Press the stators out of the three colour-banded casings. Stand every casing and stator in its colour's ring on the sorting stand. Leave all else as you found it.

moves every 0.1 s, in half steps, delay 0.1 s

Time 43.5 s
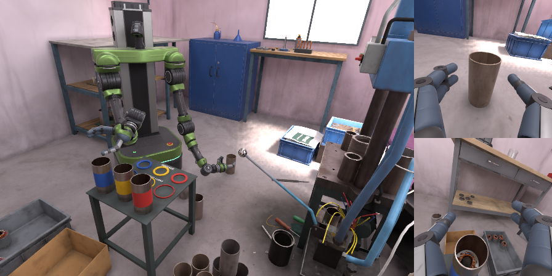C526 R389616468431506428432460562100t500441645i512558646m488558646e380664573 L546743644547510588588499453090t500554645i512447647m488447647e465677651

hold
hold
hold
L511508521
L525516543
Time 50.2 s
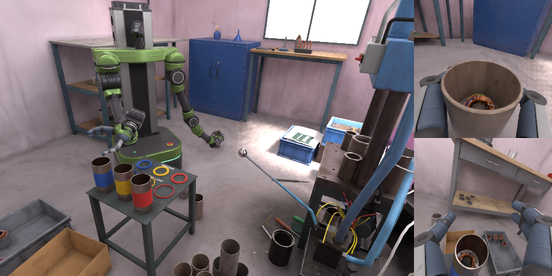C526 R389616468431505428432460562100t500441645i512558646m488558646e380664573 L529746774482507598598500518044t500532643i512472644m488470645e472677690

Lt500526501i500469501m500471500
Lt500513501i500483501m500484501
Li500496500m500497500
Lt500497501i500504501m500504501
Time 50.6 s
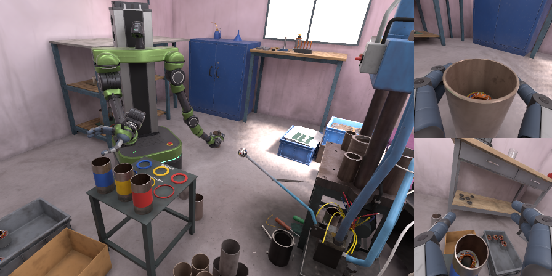C526 R389616468431505428432460562100t500441645i512558646m488558646e380664573 L529747773482508598598500518095t500556645i512444646m488444646e471677690

Li500504500
hold
L500500500i500501500
hold
hold
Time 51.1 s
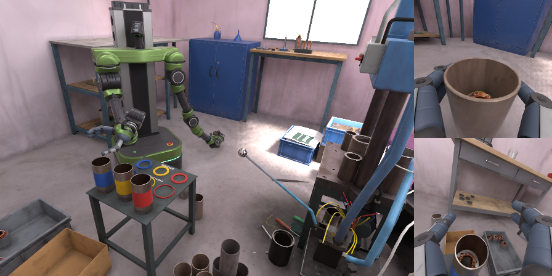C526 R389616468431505428432460562100t500441645i512558646m488558646e380664573 L529747773482508598598500518088t500553646i512448646m488448647e471677690

hold
R516508492497500492500 L501498494t500505500i500496500m500496500
R533514484496502486500 L501498487t500509500i500491500m500491500
R534514486496500486500 L504496476
R522508491 L507496465
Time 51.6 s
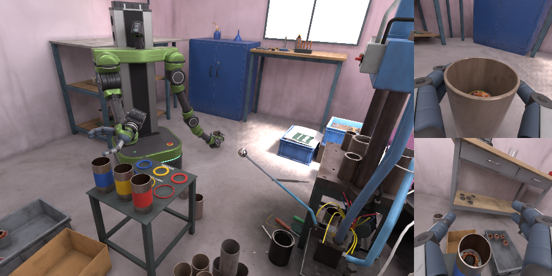C526 R391617467431507428431463562100t500441645i512558646m488558646e381663572 L529747773482508598598500518095t500557646i512445647m488445647e471677690

R508504497500500496500 L511492446
L514488425t500496500i500504500m500504500
L522478396i500505500
L524466372499498498500i500505500
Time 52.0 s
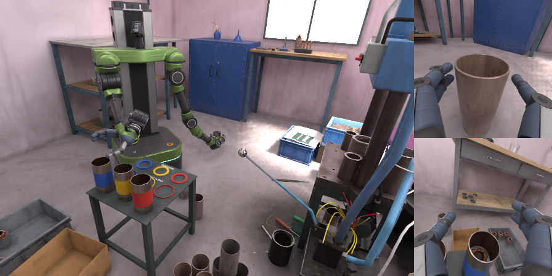C526 R394618466431509428430466563100t500441645i512558646m488558646e382662572 L530747767482508598598500518105t500561646i512439647m488439647e469679686

L516446363499488491500t500496500i500505500m500504500
L501428362498478485500i500503500m500502500
L494418362494474480500t500485501i500512501m500512501
L493416361492474479500t500496500i500504500m500503500
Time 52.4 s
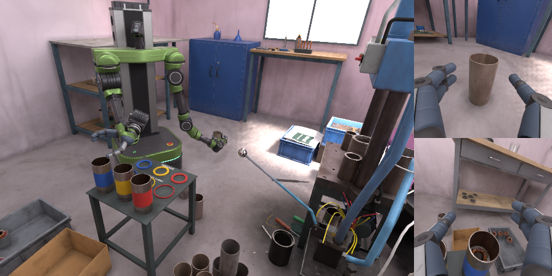C526 R394618466431509428430466563100t500441645i512558646m488558646e382662572 L533739745478510597597496523093t500556646i512446647m488445647e461681678

L498420357487480480500t500484499i500513500m500513500
L500426354484486482500t500506499i500496499m500497499
L503432350480496484500i500495500
L499436347478504488500i500492500
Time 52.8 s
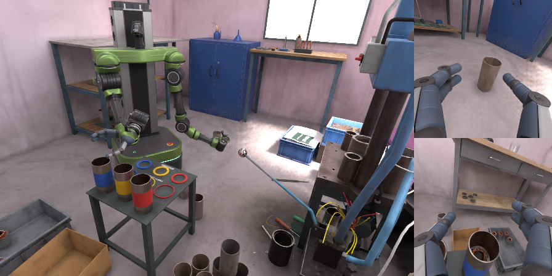C526 R394618466431509428430466563100t500441645i512558646m488558646e382662572 L532727722468519593593488534072t500544646i512455647m488454647e456682674

L496440347476512489500
L489442347476520489500
L477444347478528488500
L463446351480538487500
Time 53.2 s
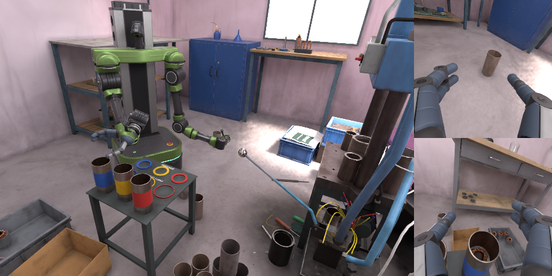C526 R394618466431509428430466563100t500441645i512558646m488558646e382662572 L532719700473531591594486532089t500554645i512448647m488448646e451682673

L446450364479550482500
L430456384482560478500
L417464427486566474500
L410472474490568473500
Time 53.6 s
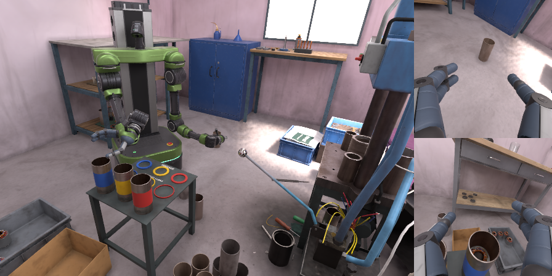C526 R394618466431509428430466563100t500441645i512558646m488558646e382662572 L525710675501544590598480508089t500554645i512447647m488448646e441683678

L419482518494558475500
L433490544497546480500
L457496541499530487500
L478498525
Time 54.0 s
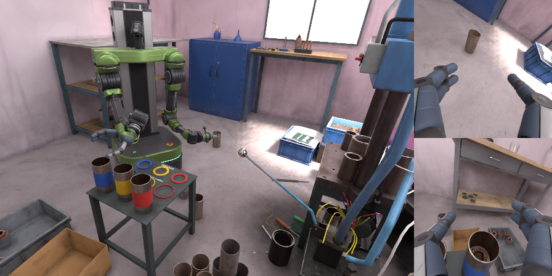C526 R394618466431509428430466563100t500441645i512558646m488558646e382662572 L512707673537545581592467477089t500554645i512447647m488448646e426677701

hold
hold
hold
hold
B500503497
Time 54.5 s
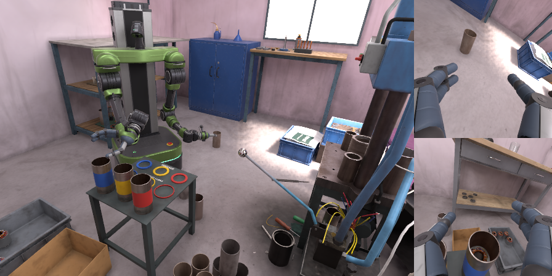C526 R394618466431509428430466563100t500441645i512558646m488558646e382662572 L510707676544544578589464471089t500554645i512447647m488448646e422674708

B501509492
B502516485
B502523479
B503530473
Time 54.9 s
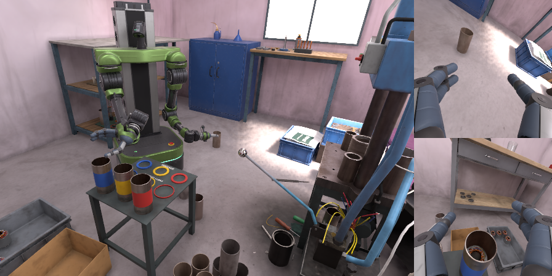C526 R392618468429509430432466565100t500441645i512558646m488558646e383662573 L514707674546544577588464468089t500554645i512447647m488448646e426674709

B503536468
B504542463
B505547458
B507552453
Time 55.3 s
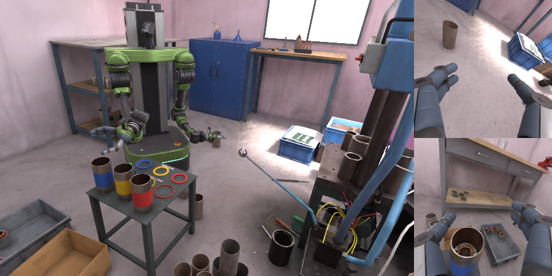C526 R387618475423509437438466571100t500441645i512558646m488558646e388662580 L529707668553544572584464460089t500554645i512447647m488448646e443674711

B508557448
B508561444
B508565441
B509568439
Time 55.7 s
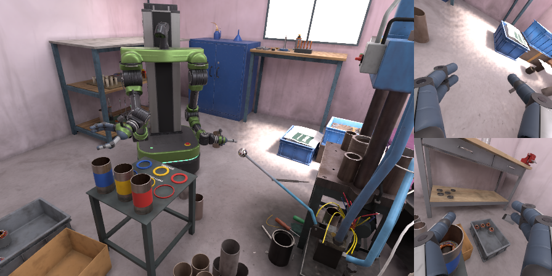C526 R381618484415509448449466579100t500441645i512558646m488558646e397662589 L548707657562544564578464449089t500554645i512447647m488448646e471674711

B509570436
B510572434
B510574433
B511575432
